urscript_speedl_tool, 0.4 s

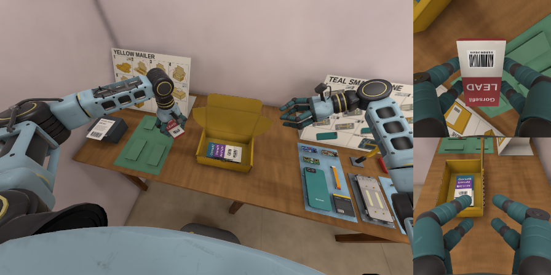R 287 408 379, -80 58 18, 22 0 97, 25, tips 18 -21 131, 19 21 131, -19 21 131, -19 -20 131. L -142 502 398, 0 100 0, -78 0 -63, 46, tips 18 30 130, 19 -32 131, -19 -31 131, -19 31 131. Base. Head 12 55. Camera 627, 0 82 57, 100 0 0

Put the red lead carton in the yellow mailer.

speedl(in_tool([0.000, 0.000, 0.000, 0.00, 0.00, 0.00]), a=5) # right
rq_move(196) # right
set_thumb([0.000, 0.000, 0.000]) # right
set_index([0.000, 0.000, 0.000]) # right
set_middle([0.000, 0.000, 0.000]) # right
set_ring([0.000, 0.000, 0.000]) # right
speedl(in_tool([0.138, -0.071, 0.002, 0.02, 0.00, -0.65]), a=5) # left
rq_move(185) # left
set_thumb([0.000, 0.000, 0.000]) # left
set_index([0.000, 0.000, 0.000]) # left
set_middle([0.000, 0.000, 0.000]) # left
set_ring([0.000, 0.000, 0.000]) # left
set_base([0.000, 0.000, 0.000])
set_head([0.00, 0.00])
